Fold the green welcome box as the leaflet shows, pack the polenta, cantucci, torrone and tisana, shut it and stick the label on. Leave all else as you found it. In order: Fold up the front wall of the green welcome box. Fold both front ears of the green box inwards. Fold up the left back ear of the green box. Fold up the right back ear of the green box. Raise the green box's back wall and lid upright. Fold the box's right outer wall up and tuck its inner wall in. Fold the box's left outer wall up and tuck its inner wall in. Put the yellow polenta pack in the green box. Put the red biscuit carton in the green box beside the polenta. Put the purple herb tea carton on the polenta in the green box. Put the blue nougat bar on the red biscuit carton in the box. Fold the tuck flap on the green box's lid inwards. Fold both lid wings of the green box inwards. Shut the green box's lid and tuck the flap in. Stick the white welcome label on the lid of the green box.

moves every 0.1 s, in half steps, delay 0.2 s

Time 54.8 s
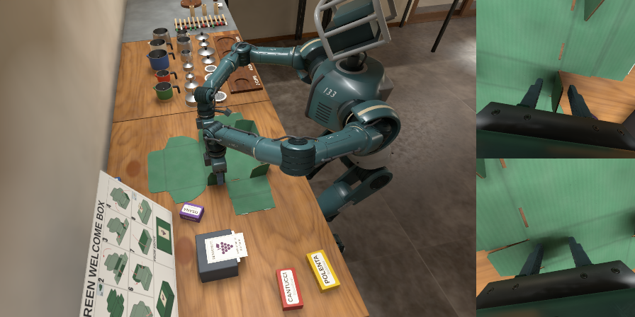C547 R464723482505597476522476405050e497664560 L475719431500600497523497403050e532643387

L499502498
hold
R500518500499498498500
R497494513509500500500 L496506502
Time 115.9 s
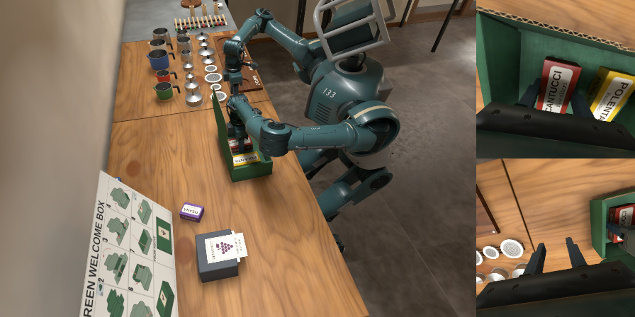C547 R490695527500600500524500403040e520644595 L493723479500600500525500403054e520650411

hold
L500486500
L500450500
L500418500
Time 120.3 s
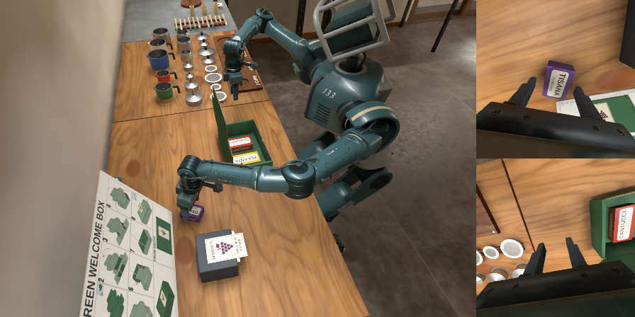C547 R490695527500600500524500403040e520644595 L453720398487599504472500404074e533658381

hold
hold
hold
hold
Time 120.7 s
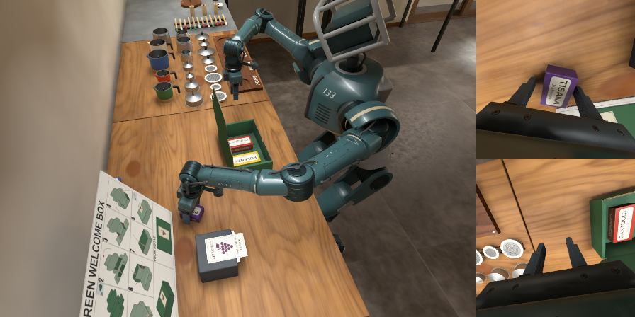C547 R490695527500600500524500403040e520644595 L453724398487599504472500404074e533661381

L500500500500500500473
hold
hold
hold
hold
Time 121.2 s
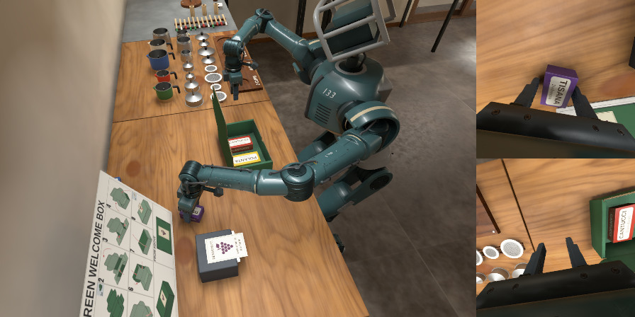C547 R490695527500600500524500403040e520644595 L453724398487599504472500404058e533661381

hold
L500498500
L500484500e498488501
L500466500e500476500
L500438500
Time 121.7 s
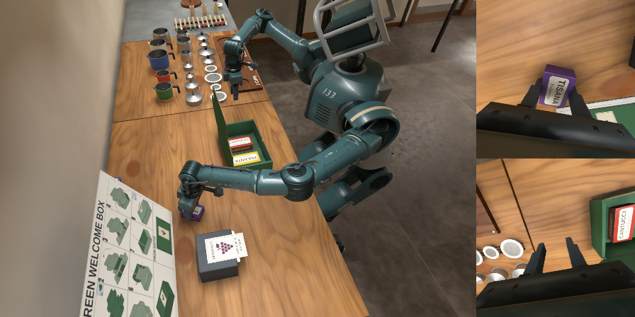C547 R490695527500600500524500403040e520644595 L453724398487599504472500404049e533661381

L506416499
L526406498500498500500
L550414497500494500500
L578444495500490500500e559464444
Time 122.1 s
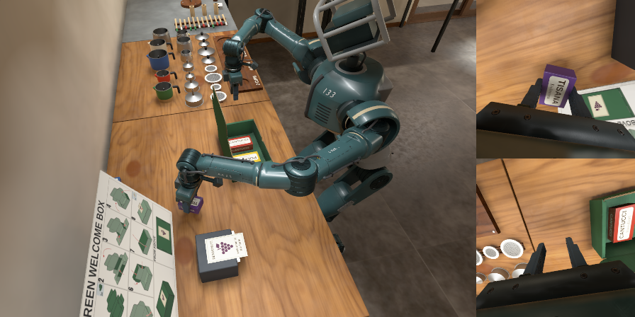C547 R489695527500600500524500403040e520644595 L453712398487599504472500404049e534654380

L599474497499488498500e575474436
L610492496501488497500
L614498495502488499500
L614500495502486499500
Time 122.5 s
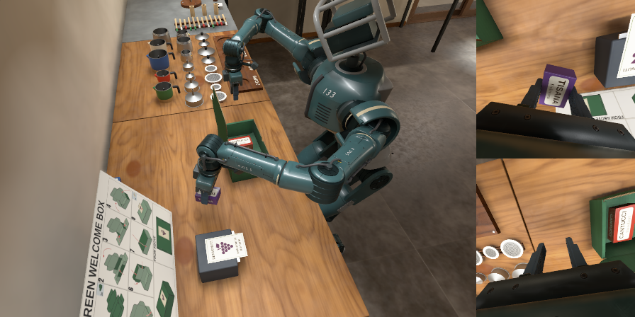C547 R490695527500600500524500403040e520644595 L472698398486599502479499402049e546647369

L614498496501486497500
L613500497501486497500e588508461
L610500501499486498500e583506470
L604500520499484498500
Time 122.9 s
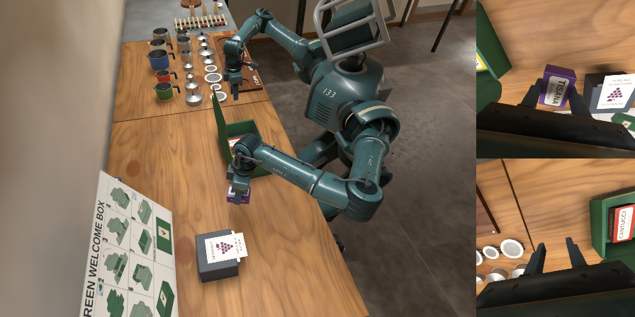C547 R490695527500600500524500403040e520644595 L496698397486599502489500401049e565648357

L587500544501482497500
L541500573501482497500
L497500597502484499500
L473502607502486499500e396462547
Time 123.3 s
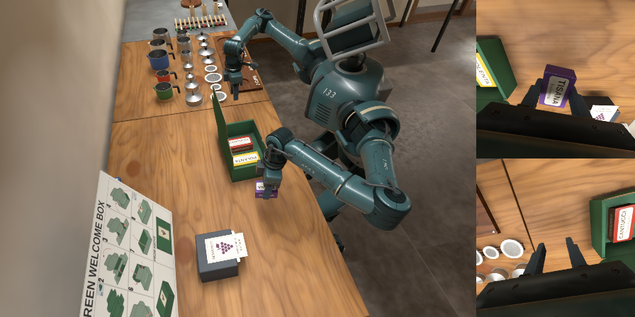C547 R490695527500600500524500403040e520644595 L515697401486599500499500400049e579649353

L465502605502486499500e396462556
L461500605502486499500e397468567
L461500605500486500500e403476573
L462500606500488500500e409478581
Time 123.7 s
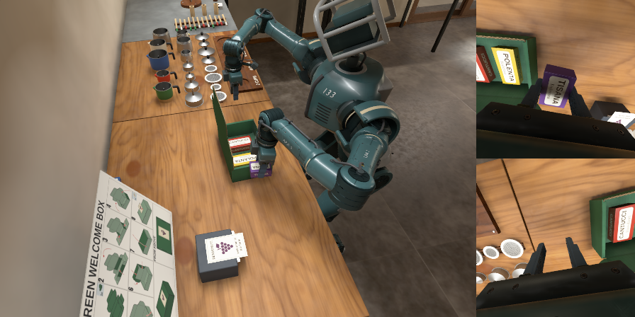C547 R490695527500600500524500403040e520644595 L510697426486599498512500401049e560642361

L463504601500488500500e421482584
L466526589503488501500
L473552572503492501500
L485570541500496500500
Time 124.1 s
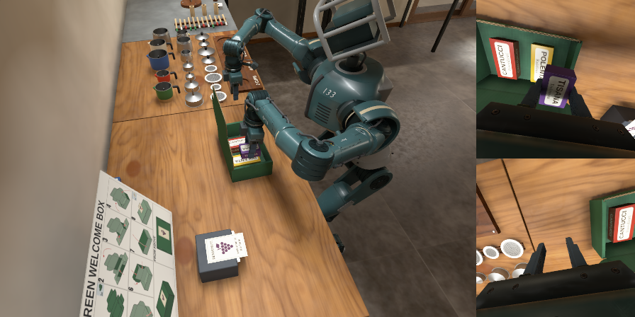C547 R490695527500600500524500403040e520644595 L502698448487599496522499402049e540637379

L496574513
L499556498
L501536497503500501500
hold
